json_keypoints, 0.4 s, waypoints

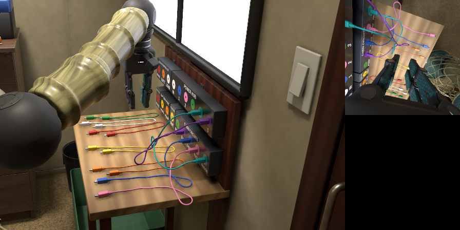R 540 -469 986, 4 6 -100, -93 37 -1, 26. Camera -18 -1250 1366, 60 69 -41, 76 -65 4
{"arm": {"points": [535.0, -475.7, 1105.4, 560.9, -477.5, 986.1, 518.2, -460.5, 985.4]}}

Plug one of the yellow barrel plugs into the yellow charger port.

{"arm": {"points": [521.7, -398.3, 1066.1, 537.9, -379.0, 946.5, 498.1, -402.0, 946.3]}}
